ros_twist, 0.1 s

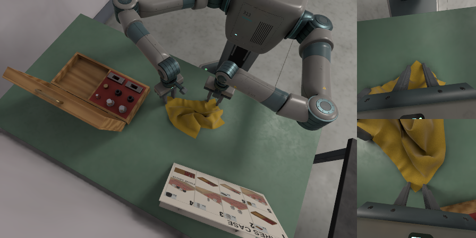R 569 -225 14, 0 0 -100, 91 -41 0, 40. L 475 -20 14, 0 0 -100, -3 100 0, 40. Base. Camera 940 -21 900, -32 -12 -94, -46 89 4

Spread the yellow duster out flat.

right_twist: {linear: {x: 0.001, y: 0.000, z: -0.008}, angular: {x: 0.00, y: 0.00, z: 0.00}}
right_gripper: {position: 0.040}
left_twist: {linear: {x: -0.001, y: -0.002, z: -0.008}, angular: {x: 0.00, y: 0.00, z: 0.00}}
left_gripper: {position: 0.040}
cmd_vel: {linear: {x: 0.000, y: 0.000}, angular: {z: 0.00}}
